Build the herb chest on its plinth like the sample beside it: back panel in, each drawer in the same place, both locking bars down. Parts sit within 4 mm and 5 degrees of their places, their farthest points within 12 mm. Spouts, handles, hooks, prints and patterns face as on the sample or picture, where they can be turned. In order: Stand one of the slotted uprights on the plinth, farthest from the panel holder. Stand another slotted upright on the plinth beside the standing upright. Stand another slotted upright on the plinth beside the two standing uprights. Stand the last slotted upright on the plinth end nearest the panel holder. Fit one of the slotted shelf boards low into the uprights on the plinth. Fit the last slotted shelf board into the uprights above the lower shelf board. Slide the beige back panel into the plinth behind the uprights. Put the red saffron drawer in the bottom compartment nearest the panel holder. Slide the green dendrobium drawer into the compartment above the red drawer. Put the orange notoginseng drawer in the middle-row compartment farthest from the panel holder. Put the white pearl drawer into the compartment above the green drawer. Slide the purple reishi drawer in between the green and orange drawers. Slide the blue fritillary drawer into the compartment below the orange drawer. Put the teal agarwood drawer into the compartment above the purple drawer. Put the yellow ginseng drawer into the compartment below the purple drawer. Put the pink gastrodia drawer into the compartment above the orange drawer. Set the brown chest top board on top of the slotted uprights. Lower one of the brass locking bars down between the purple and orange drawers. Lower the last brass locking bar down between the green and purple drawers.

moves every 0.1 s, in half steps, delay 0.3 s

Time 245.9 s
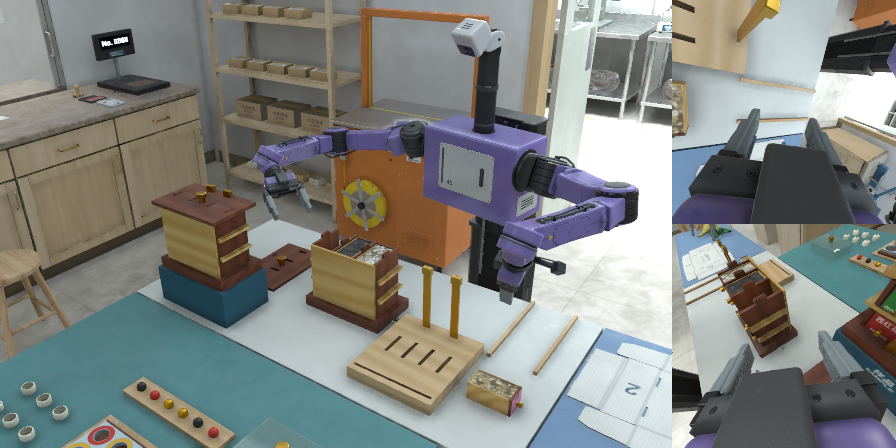C527 R467696667537551423410500456094e500677775 L603702563513586549553452570066e664657585

L481588381466500526500
L478590383469500527500
L474588389471498526500
L475574409476498524500
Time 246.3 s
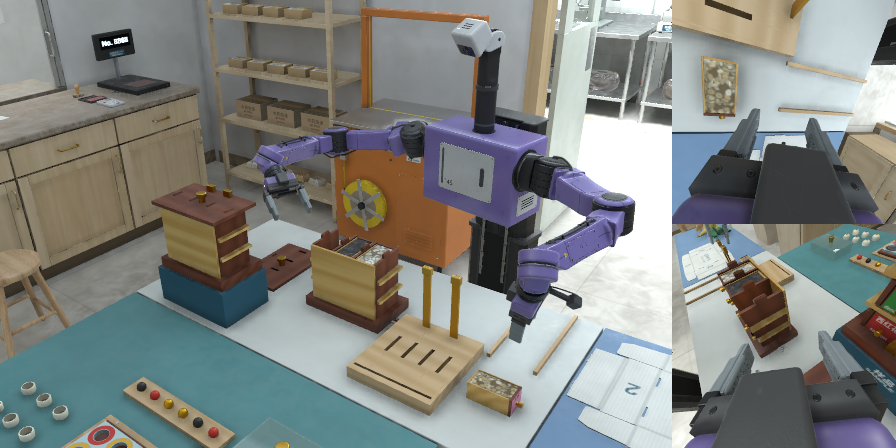C527 R468697667537551423410500456094e500677775 L604715542503594533559472576066e662664584

L476556432481498519500
L481530460
L488514481492500506500
hold
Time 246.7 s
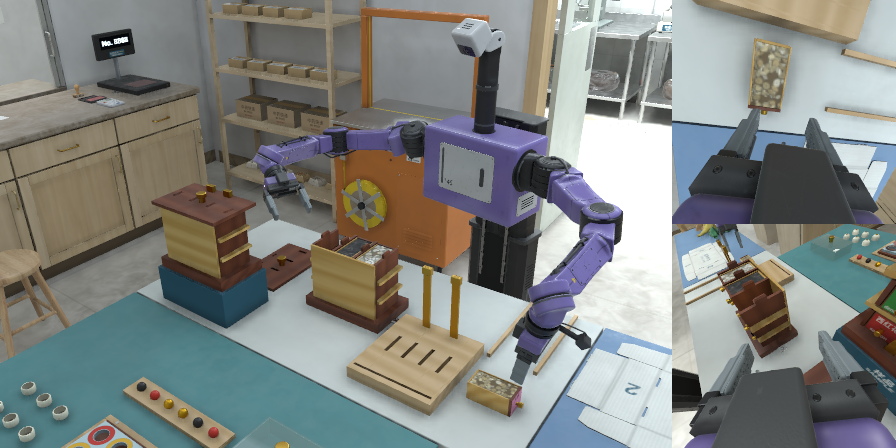C527 R468697667537551423410500456094e500677775 L601730524489598518561492579066e655669583

hold
hold
hold
hold
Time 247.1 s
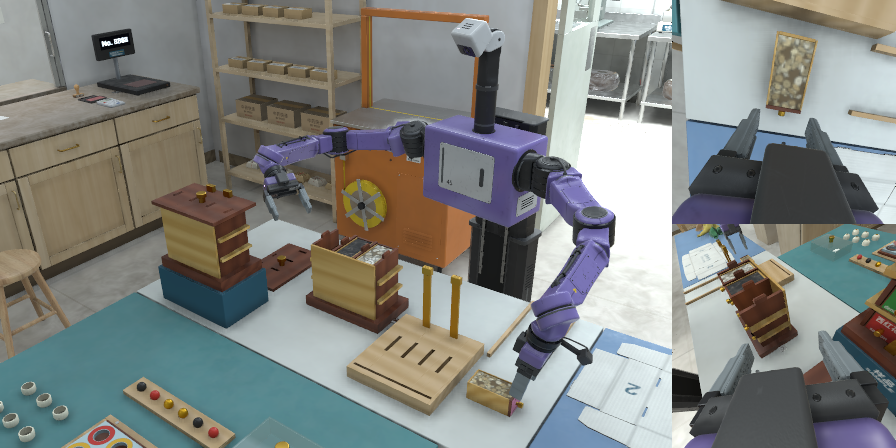C527 R467697667537551423410500456094e499677775 L600734519484598513561499580066e653671583

hold
hold
L497498499
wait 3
L496512502
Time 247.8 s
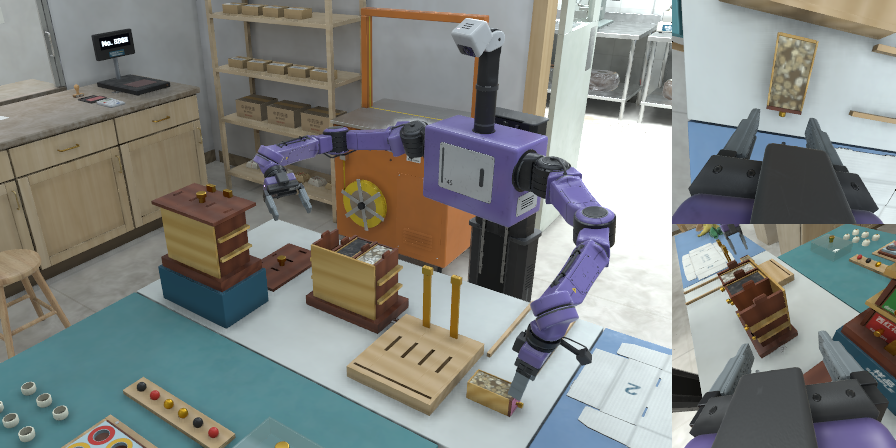C527 R468697667538551423410500456094e499677775 L599734519483598513561500580066e653671583

L494526505
L490544507e494524501
L489554510
L489552508
L492542506
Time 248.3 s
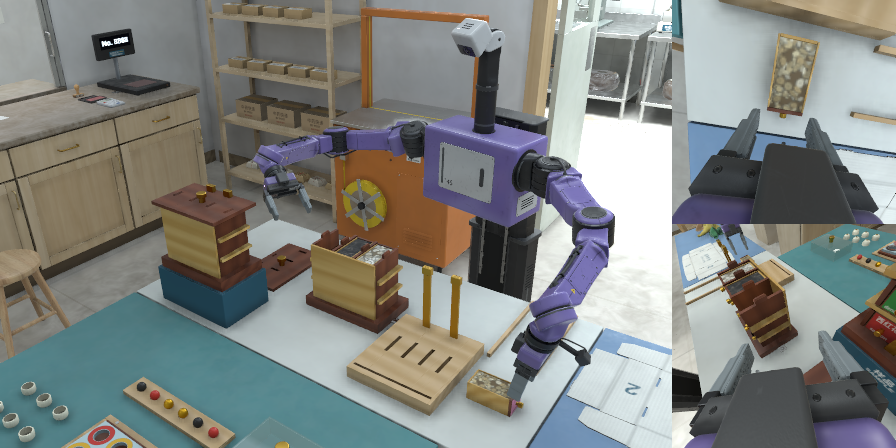C527 R468697667538551423410500456094e499677775 L599735519483598513561500580066e652672583

L495524503
hold
L500502500
L500500500500502500460
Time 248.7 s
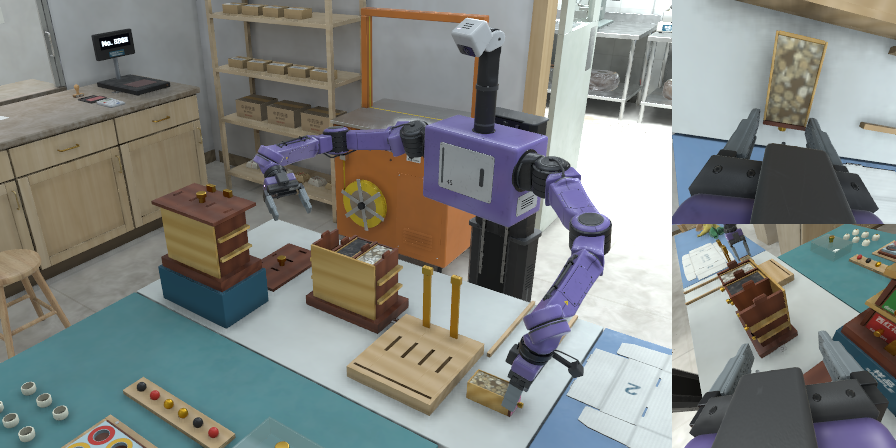C527 R468697667537551423410500456094e500677775 L597744520483598513561500579066e651676583

L500500500500502500460
L500498500500500500460
L500498500500500500490
L500496500500500500490
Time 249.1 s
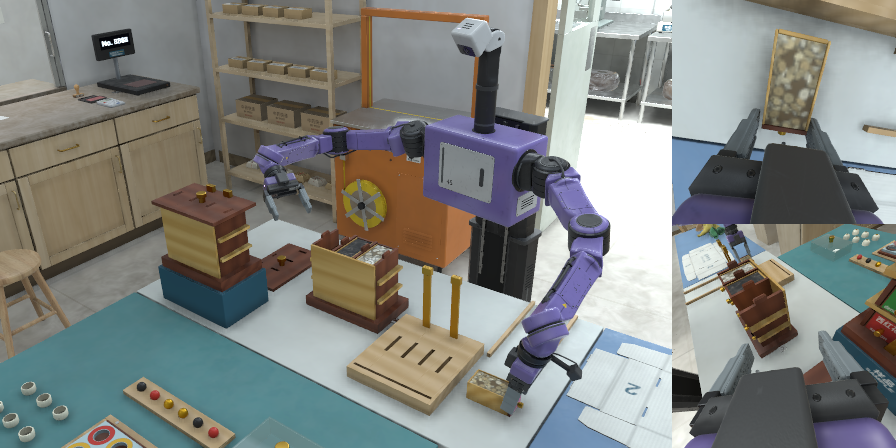C527 R468697667538551423410500456094e500677775 L597745521484598513561500579056e650676583

L500482500500500500490
L500466500
L501452502
L501450502
L501462502
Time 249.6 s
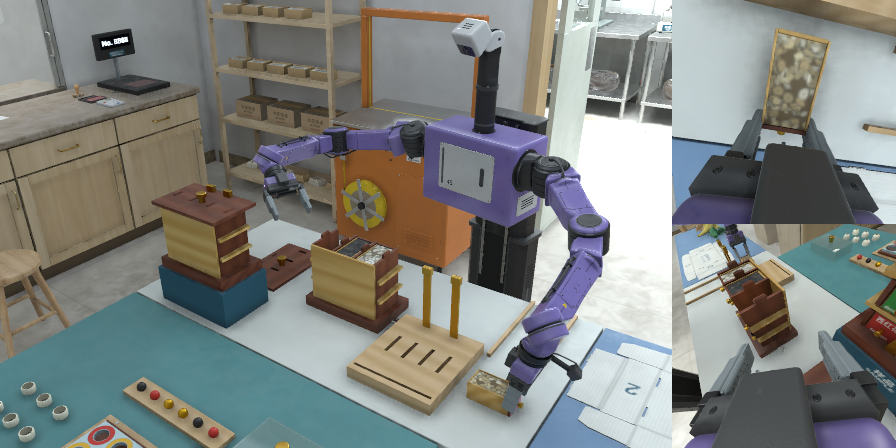C527 R468697667538551423410500456094e500677775 L597745520484598513561500579056e650676583

hold
L500494500
hold
hold
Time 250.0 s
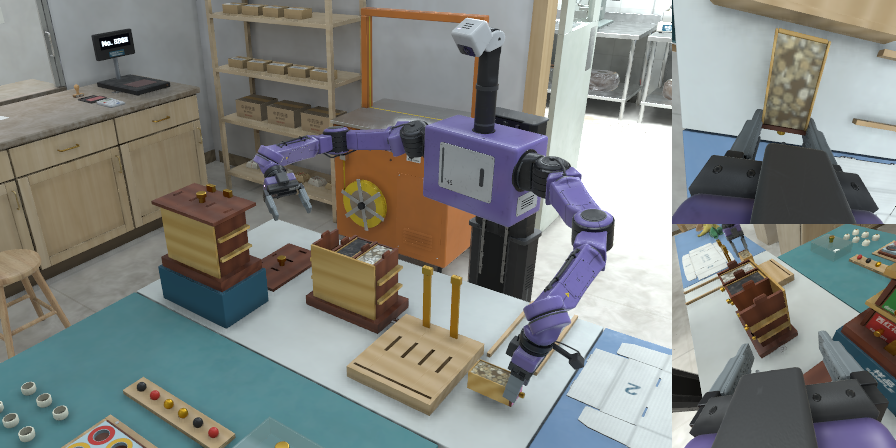C527 R468696667538551423410500456094e499677775 L597737521484598513561500579056e652673583

L491482509501494502500
L482462521501486502500
L462434540501476502500
L446416557500468500500
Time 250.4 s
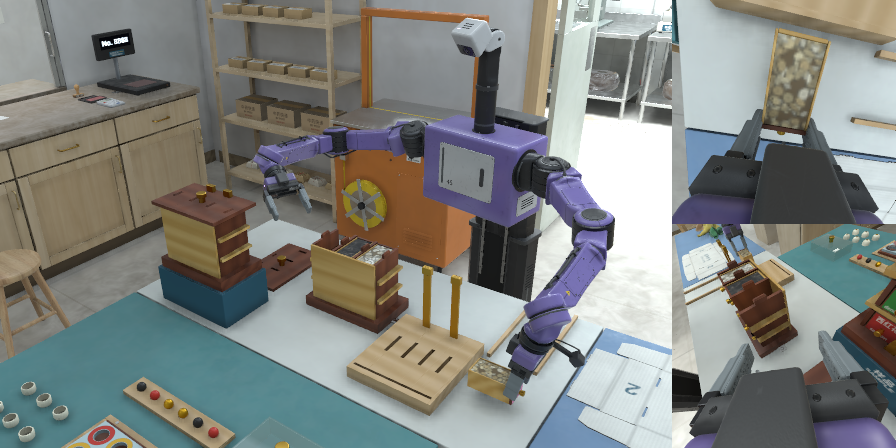C527 R468697667538551423410500456094e499677775 L597737520484598513561500579056e652672583

L431406572500464500500e529468503
L425404577500464500500e514470502
L426406579501464502500e504472500
L424406580501464502500
